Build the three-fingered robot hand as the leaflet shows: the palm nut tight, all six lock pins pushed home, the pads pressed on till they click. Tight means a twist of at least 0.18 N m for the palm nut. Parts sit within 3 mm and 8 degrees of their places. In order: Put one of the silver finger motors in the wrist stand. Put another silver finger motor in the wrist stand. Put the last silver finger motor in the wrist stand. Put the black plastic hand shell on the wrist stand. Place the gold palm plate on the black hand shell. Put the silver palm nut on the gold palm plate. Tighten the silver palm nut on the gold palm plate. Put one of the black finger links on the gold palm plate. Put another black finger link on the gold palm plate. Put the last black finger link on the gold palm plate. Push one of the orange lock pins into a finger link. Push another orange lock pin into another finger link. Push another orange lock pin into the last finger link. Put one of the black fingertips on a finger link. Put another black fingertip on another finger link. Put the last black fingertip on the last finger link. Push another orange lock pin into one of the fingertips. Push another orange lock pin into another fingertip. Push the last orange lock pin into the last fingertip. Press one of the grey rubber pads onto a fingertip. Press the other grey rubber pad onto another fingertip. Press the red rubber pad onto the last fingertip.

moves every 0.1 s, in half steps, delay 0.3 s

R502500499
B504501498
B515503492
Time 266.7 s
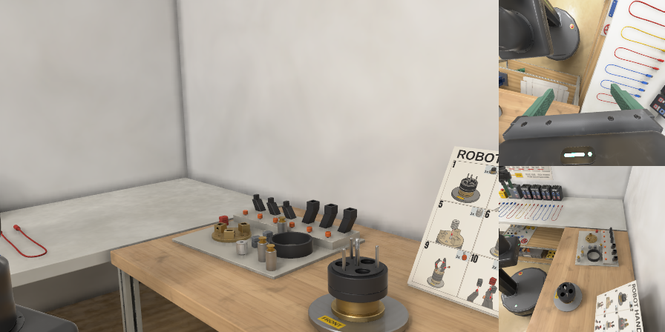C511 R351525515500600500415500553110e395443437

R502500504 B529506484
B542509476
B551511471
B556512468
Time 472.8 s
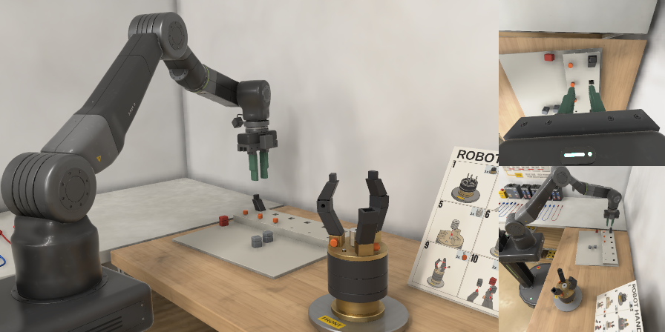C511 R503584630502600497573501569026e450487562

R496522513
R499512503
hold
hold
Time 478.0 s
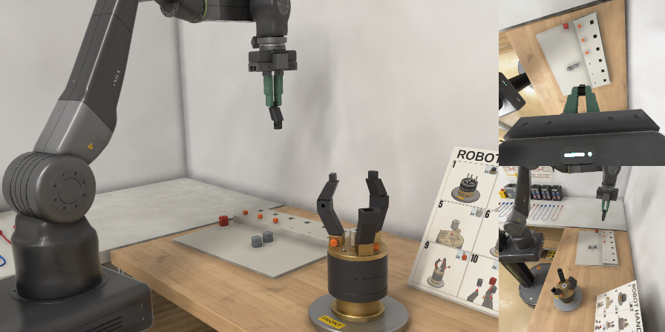C511 R515528585499600500588501547013e445457526

R529498377500512500500
R529498377500512500500
R531498376500512500500
R529498377500512500500
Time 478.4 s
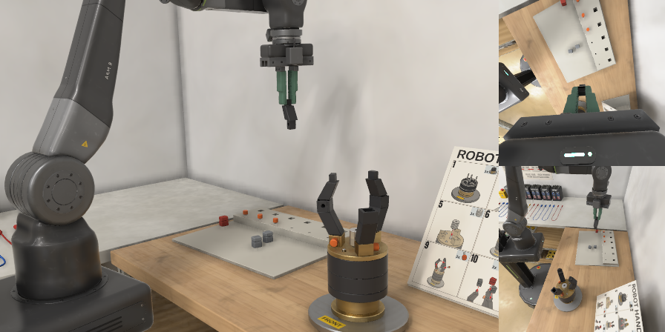C511 R521527562499600501591501540013e444453516

R529498377500512500500
R529500377500512500500
R529500377500510500500
R529498377500510500500
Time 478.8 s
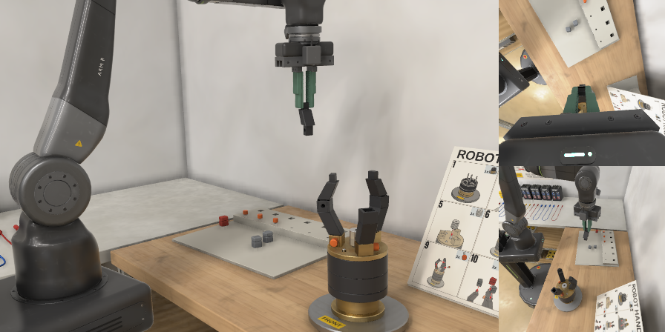C511 R529527532498600502595501531013e444450503

R529498377502510499500
R529502377502510499500
R529508382500510500500
R527516390499510498500
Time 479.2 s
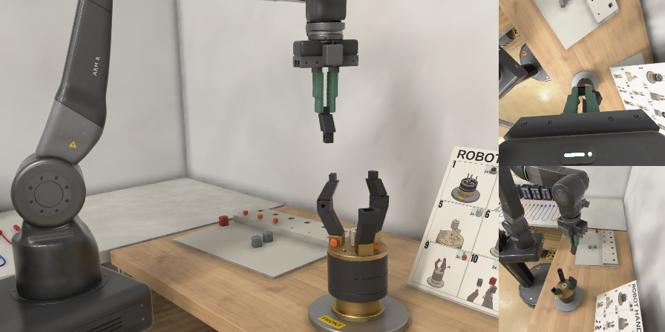C511 R535527508498600503597501524013e446449497

R522528406499508498500
R517538424499506498500
R514546444
R509554457500504500500
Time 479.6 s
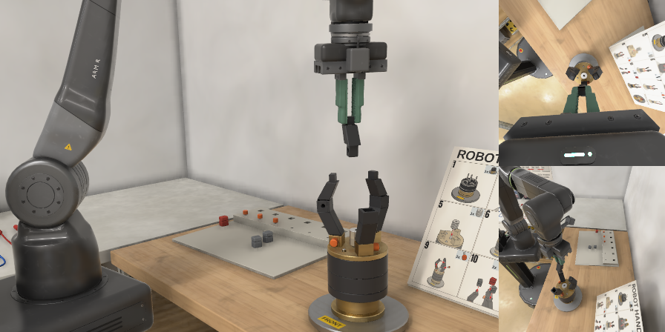C511 R542530483499600505599500517013e451451489

R505552470
R502540486
R497522495
R497508499
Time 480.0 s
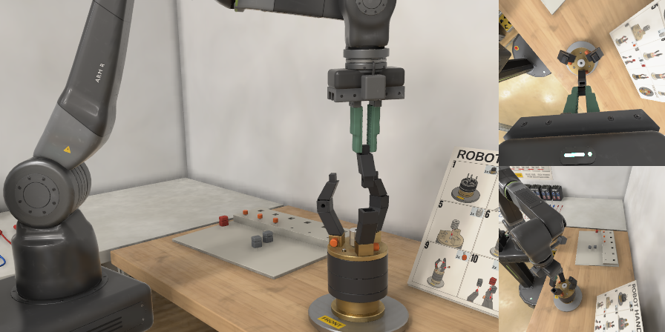C511 R545541471499600505599500514013e458454485

hold
hold
hold
hold
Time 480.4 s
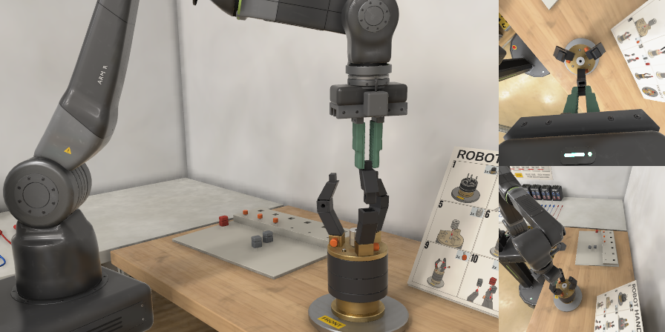C511 R546545470499600505599500514013e460455484

hold
R495498503
hold
hold
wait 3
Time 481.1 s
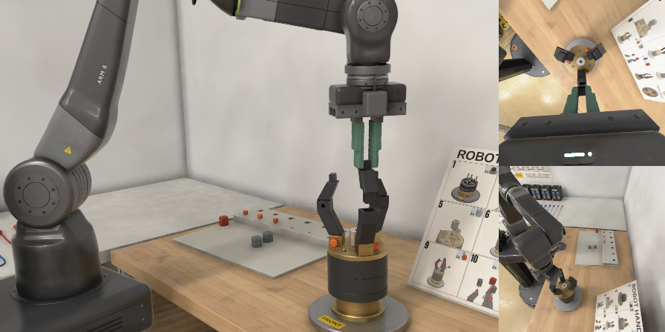C511 R545545470499600505599500514013e460455484

hold
R496506502
R496514502
R498516501498500501500
R497512499
R496510500
R496508500
R496506502
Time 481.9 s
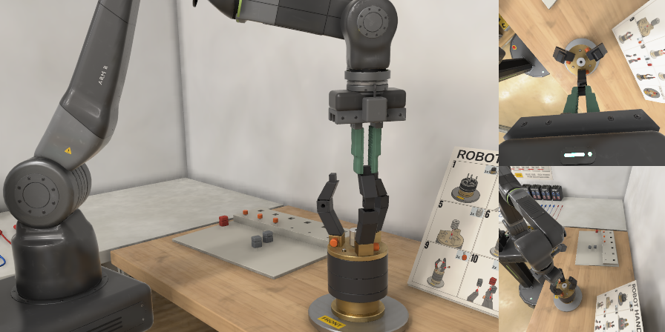C511 R545548470499600504599501514013e461455485

hold
R498498501
hold
R498500501
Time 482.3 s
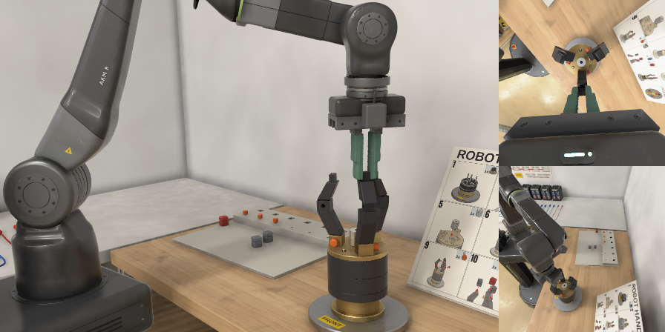C511 R545550470498600504599501514013e462455485

R498508501
R498516501
R496516502
R496514500
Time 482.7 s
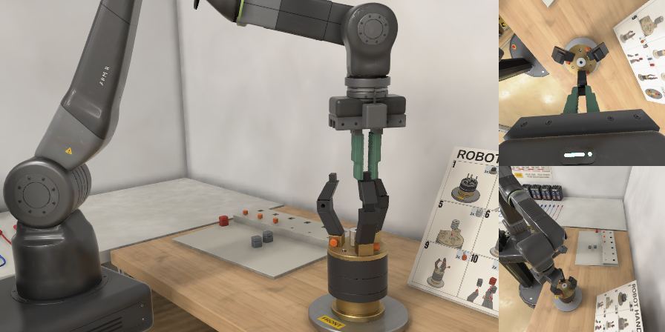C511 R545550470499600504599501514013e462456485

hold
hold
R498504501500500500513
hold
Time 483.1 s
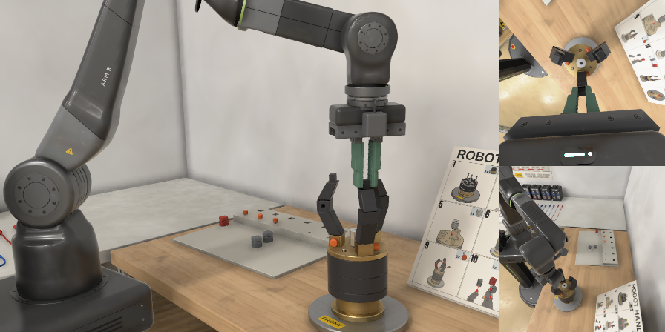C511 R545553471499600504599501514013e463456485

hold
hold
hold
hold
R496494500
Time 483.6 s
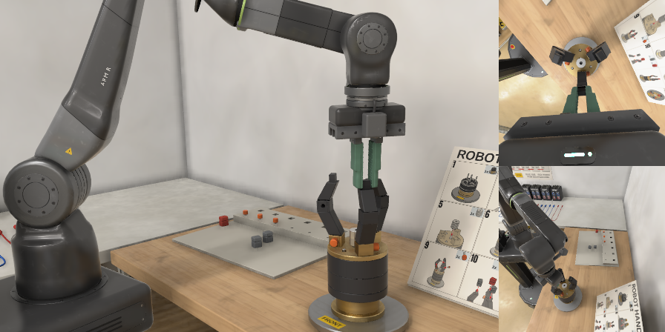C511 R545554471499600504599501514026e463456485

R496482500
R496468502
R497460511
R494460523502500499500
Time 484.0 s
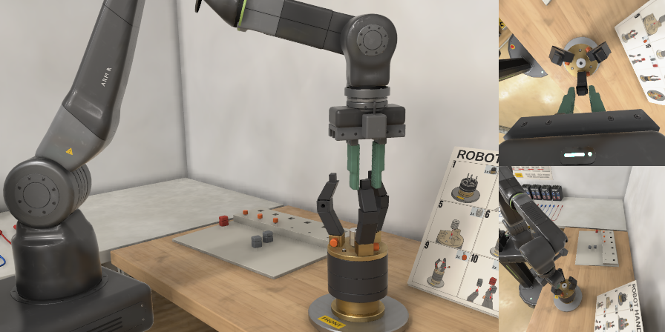C511 R545553471499600504599501514026e462456485

R487468549507496501500
R480480580513492503500
R474490608518490504500
R469498624523488506500
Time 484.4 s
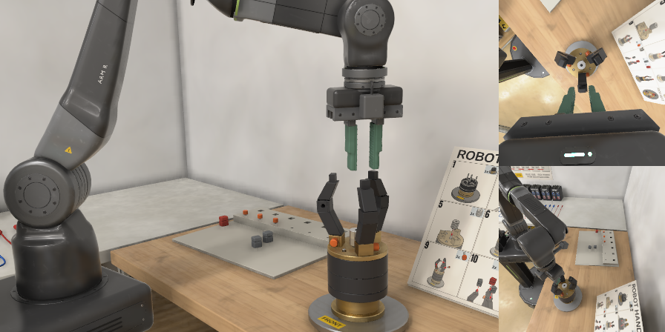C511 R544545476499600507599500515026e458454486

R467502629526486507500
R467504629526486507500
R466504632528486506500
R466504632529486508500
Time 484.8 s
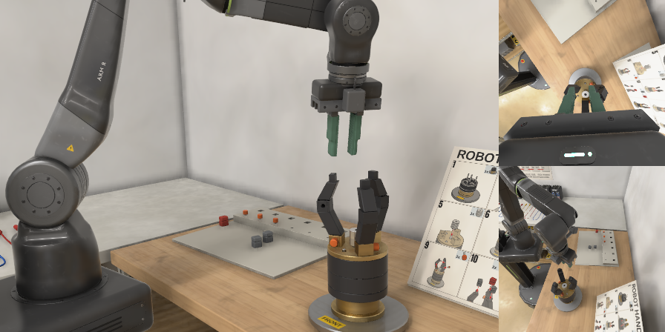C511 R538544501493597521597501524026e455453492

R466502632530488510500
R468504631530488510500
R465506630530490510500
R466508627530490510500
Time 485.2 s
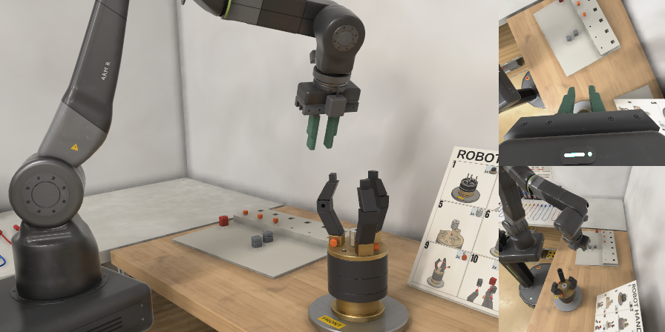C511 R532545526486592537594501533026e455453496

R467516625529492508500
R471530618527494509500
R471548609526494511500
R473562601525494510500
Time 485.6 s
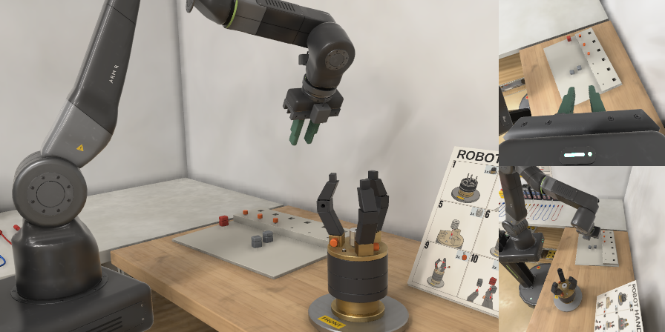C511 R524548558475580555591500541026e458456505

R476576593523496511500
R478588585523498511500
R480596580522498509500
R480596575521498510500
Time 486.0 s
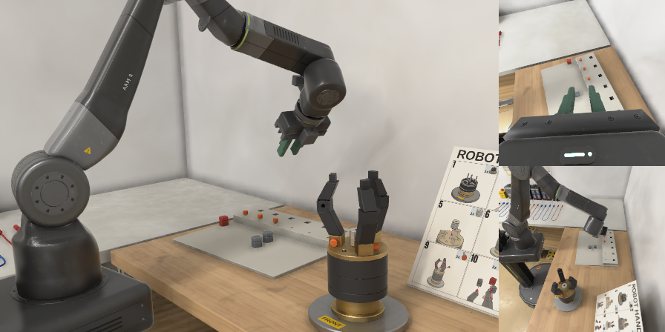C511 R519558578468568566590499545026e465461512

R479596574516500510500
R481596568515502508500
R485586555512502505500
R491574539509500504500
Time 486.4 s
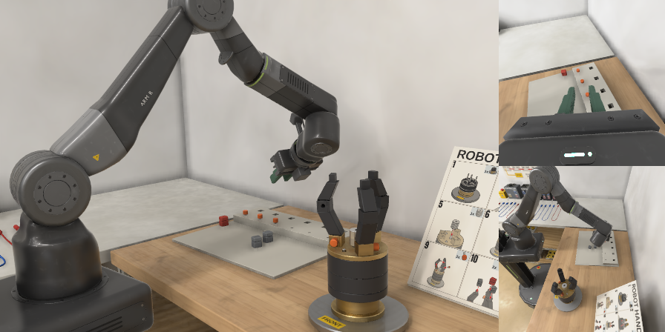C511 R514581598461553575589500546026e480479527

R494552523
R496534509
R496516502
hold
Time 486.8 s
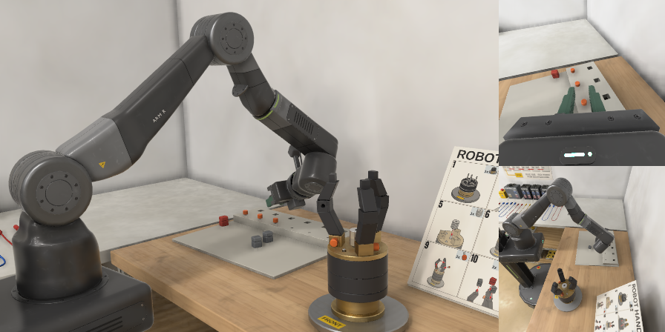C511 R512597607459547578589500546026e487493535

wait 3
R499498498
hold
R499498498
hold
hold
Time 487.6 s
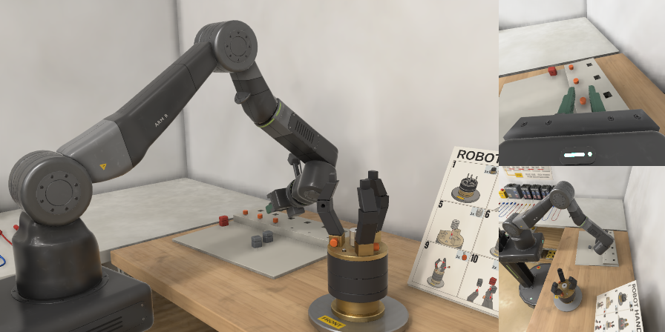C511 R512599607459547579589500546026e488494536

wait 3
R498512496
R500524496
R501528497
R499524498
R497512499
hold
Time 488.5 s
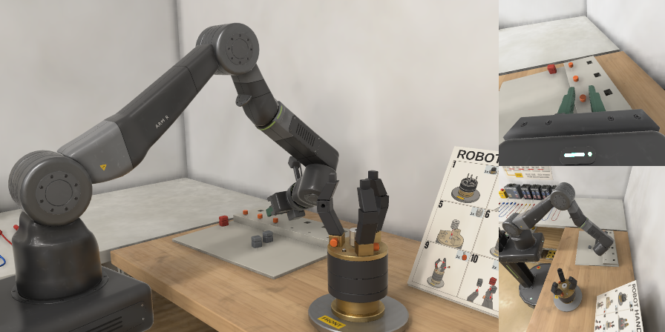C511 R512603607459547579589500546026e490497536

hold
R497498499500500500474
hold
hold
hold
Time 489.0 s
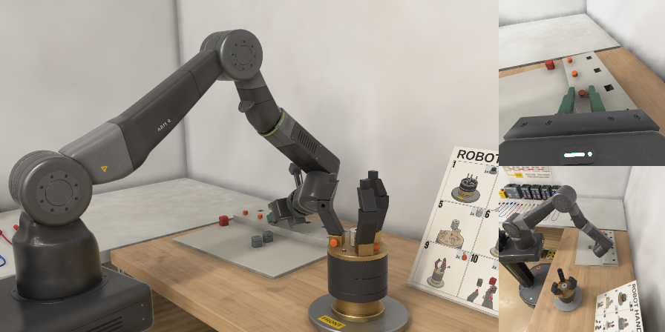C511 R512605607459547579589500546026e490498537

hold
hold
R498494501
R498484501
R499470498
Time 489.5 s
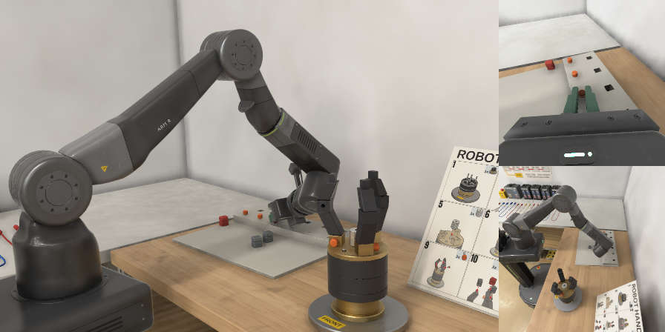C511 R512605607459547579589500546012e490498537

R499458498
R501452488497500499500
R505450470489498497500
R513448442478494493500
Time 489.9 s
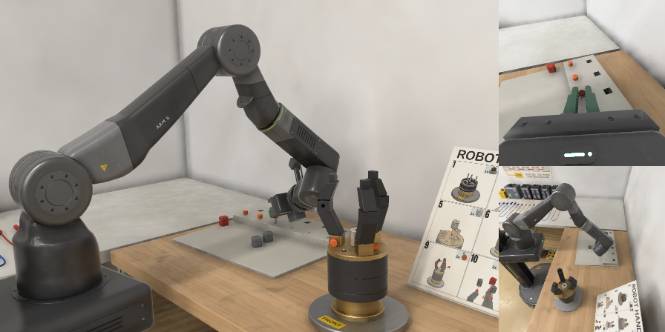C511 R513601607459547578589500546012e489496536

R521452413465490489500
R527460390454488485500
R529464377448488482500
R534466373445490476500
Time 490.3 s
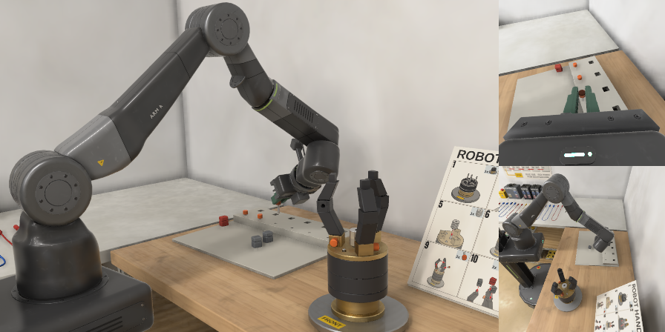C511 R515590598459557571588502548012e484486531

R536466372443490473500
R536466369442490469500
R538464368441490467500
R538462368442490467500
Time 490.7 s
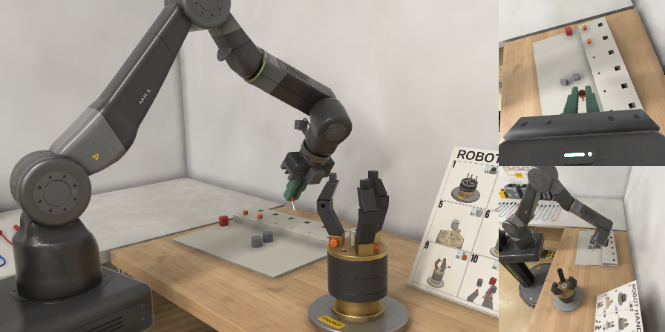C511 R523582568468587537584509553012e474471522

R539460370445490463500
R540458372450488463500
R540456372454488463500
R540458376459490465500
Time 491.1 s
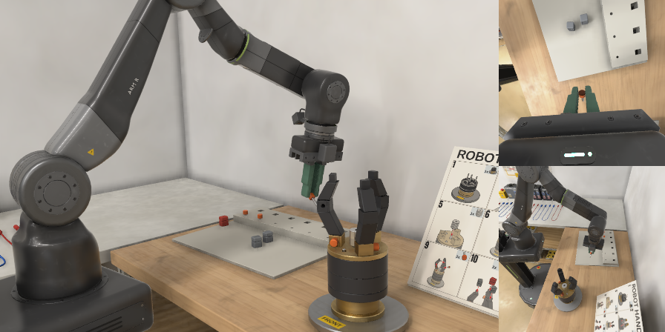C511 R532574539490599496583510555012e465463517

R538464382465490466500
R534476400473490473500
R528490423482492482500
R520504447491496491500
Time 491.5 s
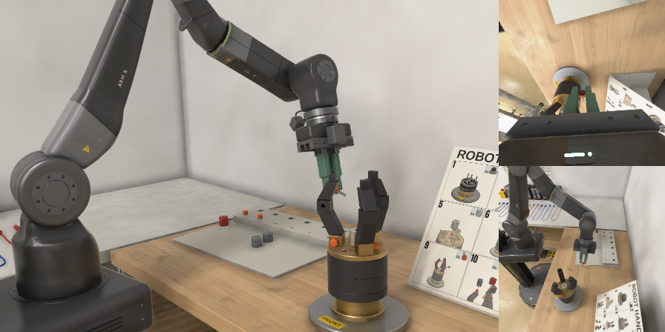C511 R540566516514594470581507558012e460459512

R513514469
R505514484497500499500
R500506496
hold
